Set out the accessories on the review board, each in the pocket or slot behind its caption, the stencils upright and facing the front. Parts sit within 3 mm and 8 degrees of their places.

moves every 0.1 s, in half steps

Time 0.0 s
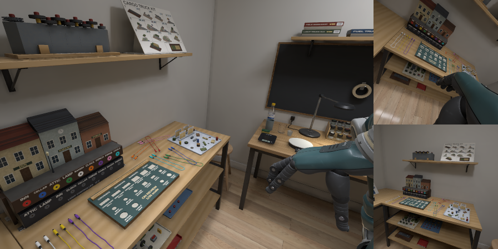C524 R556564312501600500429501571096t515488623i521606624m504606625r487607622l472604602e624548353

R501500497
Rm500498500
Ri498500500m500481499r500489501l500498501
Ri496500500m500456485r500458494l502476507
Ri495500500m502444462r502436467l506446496
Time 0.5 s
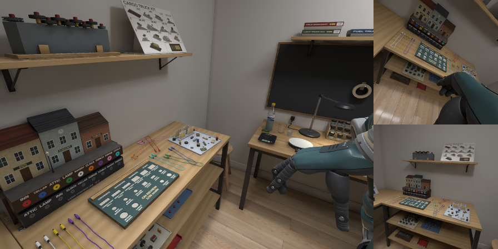C524 R556564312501600499429501571087t515488623i518605624m504575619r487580621l473591608e624548354

Ri496500500m502457456r503447447l507438468
Rm502480467r502475452l504460454
Rl502486464
Rm500498493r500500493
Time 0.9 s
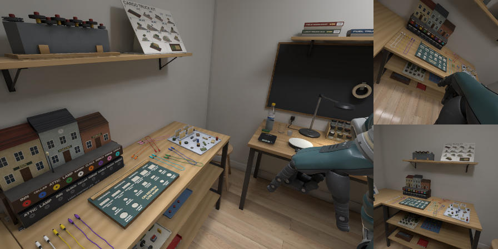C524 R556564312501600499429501571072t515488623i515605624m506543578r490540568l478538565e624548353

Rm500500495r500500498l501500497
R501496497l501500498
R501488497r500500499l501500498e500490500
R501478497e500476500
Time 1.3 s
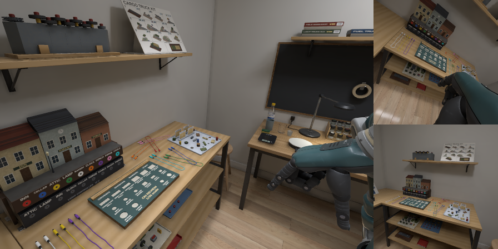C524 R556562313501600499429501571072t515488623i515605624m506544574r490540567l479538562e624547353

R501466497l500500498e501464502
R501458497e500458500
R501448497e499454496
R501446497l500501499e500454494
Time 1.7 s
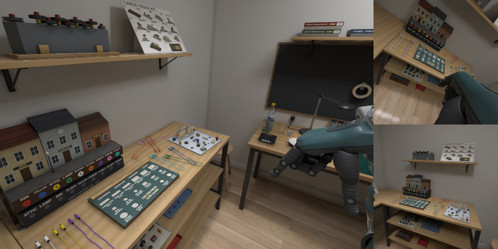C524 R556553313501600499429501571072t515488623i515605624m506544574r490540566l479538561e624539353

R501450497e500456496
R501454497e499458498
R501458497e498458501
R501458497e500456500
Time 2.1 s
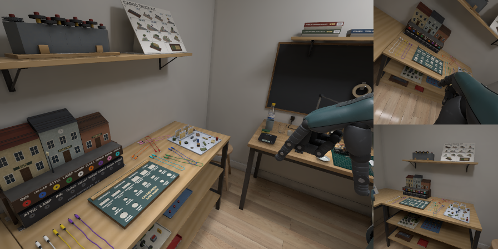C524 R556544313501600499429501571072t515488623i515605624m506544574r490540566l478539560e624530353

R501460497e501456502
R501456497e500456500
R500458496e498456501
R500456496e500456500
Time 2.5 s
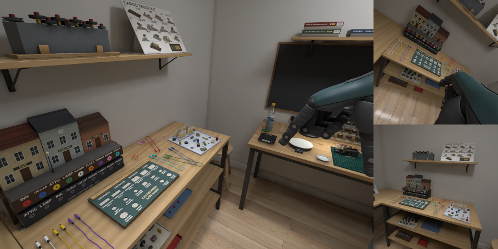C524 R556536312501600499429501571072t515488623i515605624m506544574r490540566l478539560e624522353

R501454497e500456500
R501456497e500456500
R501458497e501456502
R501456497e500456500
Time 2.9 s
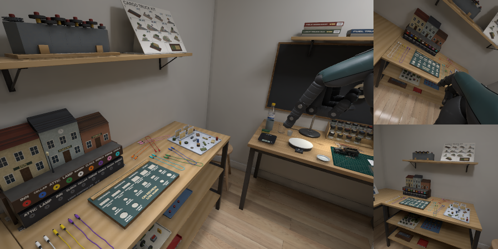C524 R556527312501600500429501571072t515488623i515605624m506544574r490540566l478539560e624513353

R501456497e500456500
R501456497e500456500
R501458497e500456500
R501456497e500456500
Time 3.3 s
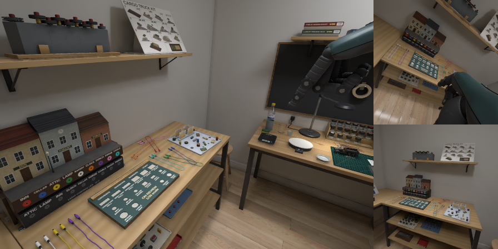C524 R556518313501600500430501571072t515488623i515605624m506544574r490540566l478539560e624504353

R503458497e501456502
R503466497e500456506
R501476497e500466506
Re500482504
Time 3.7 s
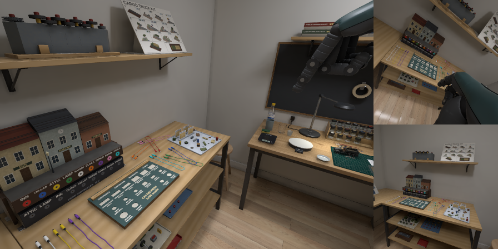C524 R556512312501600499429501571072t515488623i515605624m506544574r490540566l478539560e624496353

R501496497
hold
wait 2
B501500500
B504499501
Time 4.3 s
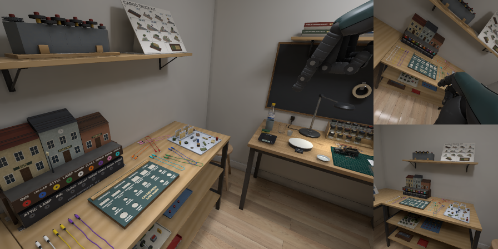C524 R556512312501600499429501571072t515488623i515605624m506544574r490540566l478539560e624495354

B510497503
B518494505
B525492507
B531490508
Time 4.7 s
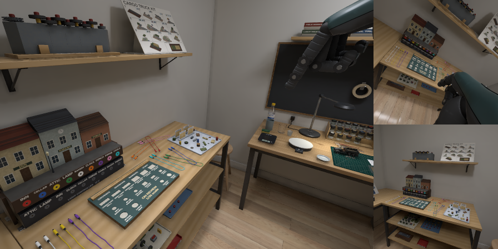C524 R553511316501600500429501570072t515488623i515605624m506544574r490540566l478539560e621495359

B536489510
B541488511
B546487513
B551485514
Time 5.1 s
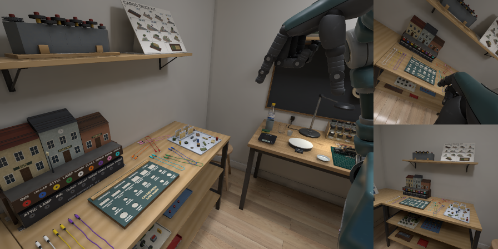C524 R545511329501600500427501568072t515488623i515605624m506544574r490540566l478539560e611495373

B555484515
B558483516
B560482517
B562481518
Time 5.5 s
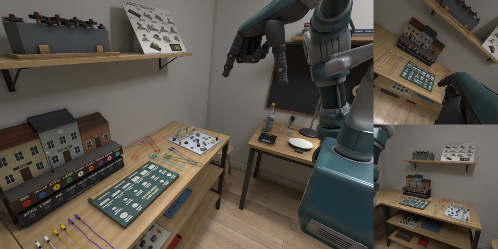C524 R532512346501600500424501565072t515488623i515605624m506544574r490540566l478539560e596495393

B563481518
B564481517
B564481517
B564481517
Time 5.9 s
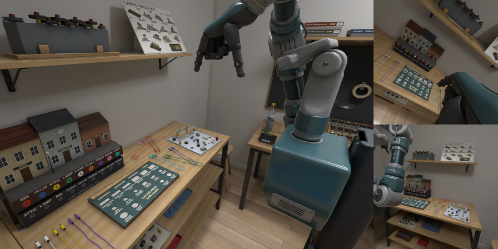C524 R517512365501600500421501561072t515488623i515605624m506544574r490540566l478539560e579495415

B562482518
B559483517
B556484516
B553484514
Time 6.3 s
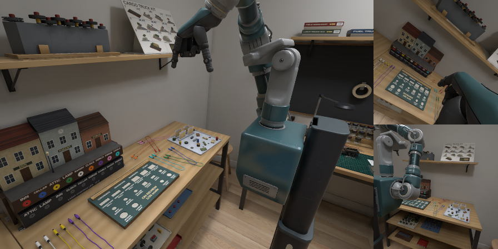C524 R502512382501600499418501557072t515488623i515605624m506544574r490540566l478539560e562495434

B549485513
B544487512
B539489511
B533490509
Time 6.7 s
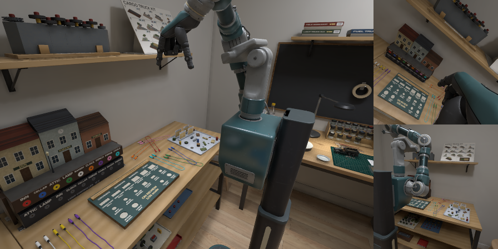C524 R490512394501600499416501554072t515488623i515605624m506544574r490540566l478539560e548495448

B527491508
B521493506
B515496504
B508498502
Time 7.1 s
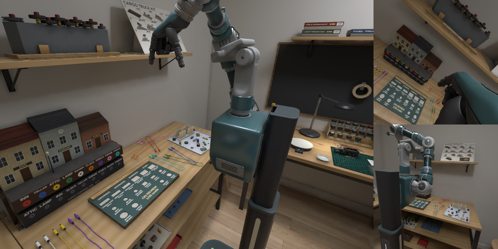C524 R484511400501600500415501552072t515488623i515605624m506544574r490540566l478539560e541495455

hold
hold
hold
hold
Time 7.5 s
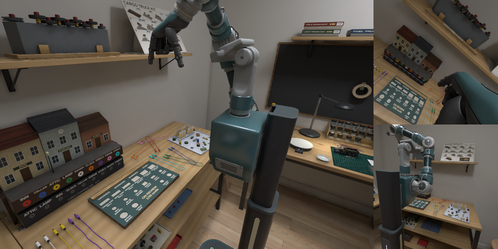C524 R484511399501600500415501552072t515488623i515605624m506544574r490540566l478539560e541495456

hold
hold
hold
hold
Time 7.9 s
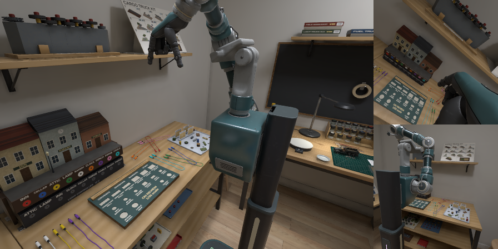C524 R484512400501600500415501552072t515488623i515605624m506544574r490540566l478539560e540495456

hold
R501500497
R500500500499498498500
R499502503497496497500
R498504505497492497500
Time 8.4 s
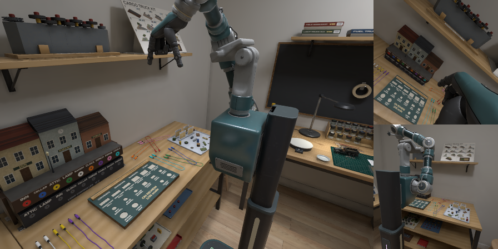C524 R483512400502600498414503551072t515488623i515605624m506544574r490540566l478539560e540495457

R496504506496490495500
R495504508493488494500e479514525
R493506509493486494500e473518531
R492508514491484493500e471520536
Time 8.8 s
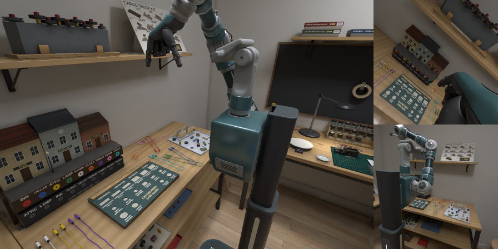C524 R482513403506600495410508543072t515488623i515605624m506544574r490540566l478539560e536498462

R491508516491482493500e470522541
R491508521488480492500e468528546
R487508524486478492500e467534549
R487510528485476493500e464540554
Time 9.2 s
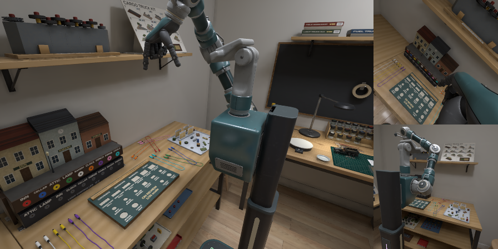C524 R480514407513598487406516529072t515488623i515605624m506544574r490540566l478539560e530503470

R485512533485474493500e463546556
R483514536483474494500e462552559
R481514541479474495500e463558561
R481516546477474496500e466566564
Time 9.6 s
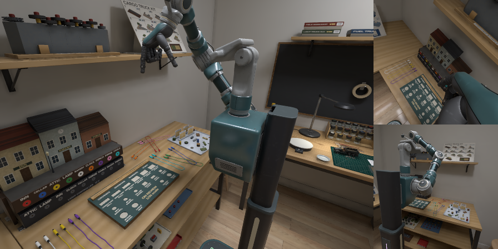C524 R476517415520595477403522508072t515488623i515605624m506544574r490540566l478539560e523513482

R478518551478474498500e466574564
R478522555477474500500e468582563
R477526560475476503500e472590564
R476530568474478503500e478596561
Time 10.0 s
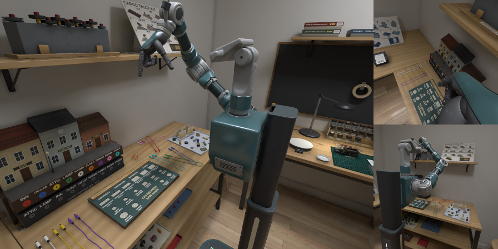C524 R472521427524591465403521488072t515488623i515605624m506544574r490540566l478539560e517529495

R476534573472480506500e484602559
R475540577471482509500e492608558
R477548581472486510500e499614556
R479554587473488512500e506620551
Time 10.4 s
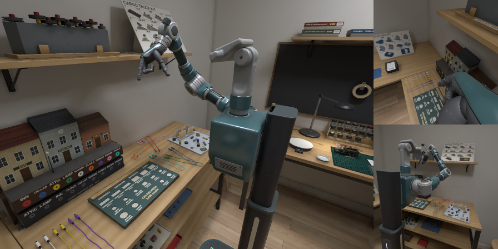C524 R467530443523583450404511473072t515488623i515605624m506544574r490540566l478539560e515550507

R482560590475492513500e517620547
R485568593475496513500e526620542
R490574593478500515500
R493582596480504516500e540622528
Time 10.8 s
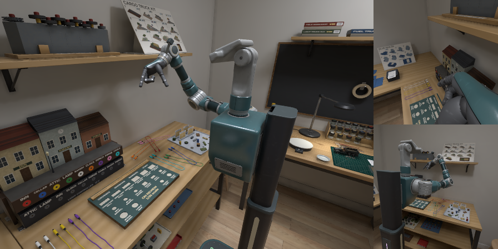C524 R464543463516576437404496471072t515488623i515605624m506544574r490540566l478539560e521574515

R499588596484508514500e548620521
R505594594486510514500e554614514
R511598594490512514500e569606513
R519602591495514515500e575602506
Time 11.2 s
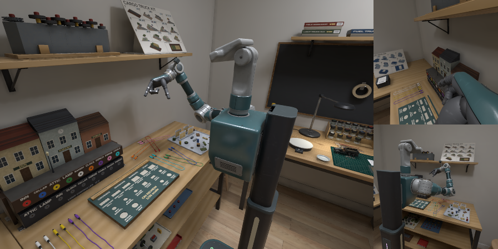C524 R465563483503571429403484480072t515488623i515605624m506544574r490540566l478539560e532597519

R528604588498516511500e584594503
R536604585500518511500e589584499
R542602580505518509500e592574494
R549602576508518505500e593566491
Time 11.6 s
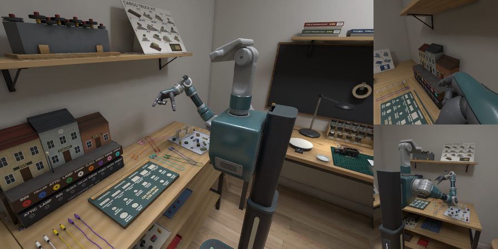C524 R472584500489571430403477492072t515488623i515605624m506544574r490540566l478539560e550615518

R555598569512518504500e596554488
R560594565515518501500e598546487
R565586561519516499500
R568582556521514499500
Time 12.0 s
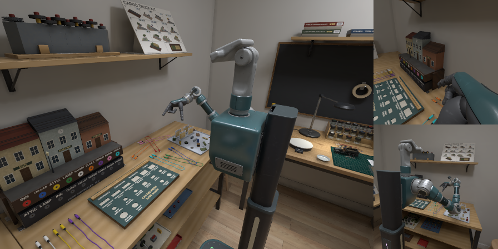C524 R485603514480578440403476501072t515488623i515605624m506544574r490540566l478539560e569625515

R569574549523512498500
R570568545524512495500
R570560540525508493500e586500485
R569554536524506491500e582492487
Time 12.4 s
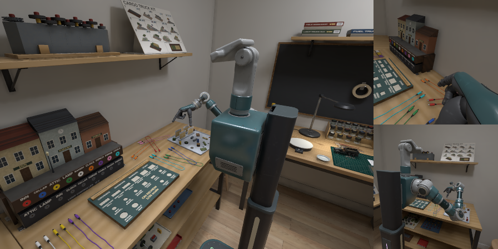C524 R499617524479587455402479505072t515488623i515605624m506544574r490540566l478539560e587628512

R567546531524504491500e576486487
R564540528526504490500e570486487
R560534525526502490500e564482489
R557528522524500489500e558480489
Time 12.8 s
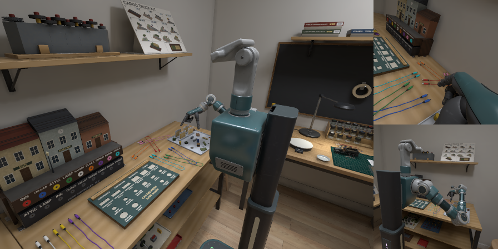C524 R512625531484594471401484505072t515488623i515605624m506544574r490540566l478539560e601625509

R552522519522498490500e552476491
R547518517522496490500e547476493
R541516513522496490500e540476494
R538512510520494490500e534478494
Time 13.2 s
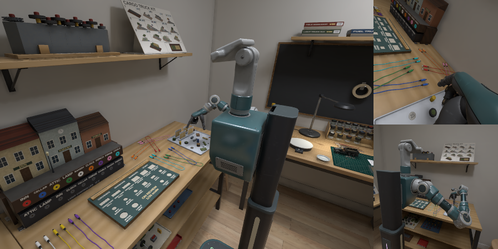C524 R522629535491599486400491501072t515488623i515605624m506544574r490540566l478539560e611620507

R533508509516494492500e530478495
R529506509514496493500e526480497
R524504506512496493500e523480498
R520504503512496493500e518484498
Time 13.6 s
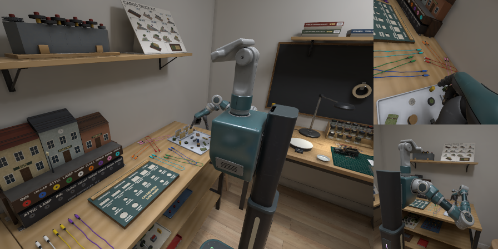C524 R528631537497600495400496497072t515488623i515605624m506544574r490540566l478539560e616616506

R516502503509496495500e515486499
R513502501507496495500e510490498
R509500501505498496500e508492499
R506500498
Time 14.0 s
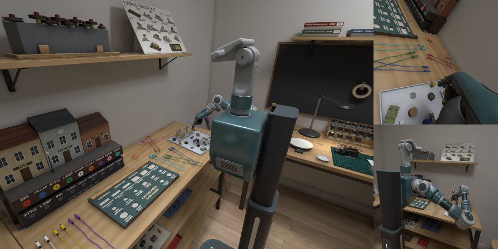C524 R530631538500600499400500495072t515488623i515605624m506544574r490540566l478539560e619614506

R503498497502500499500
R501500497
hold
hold
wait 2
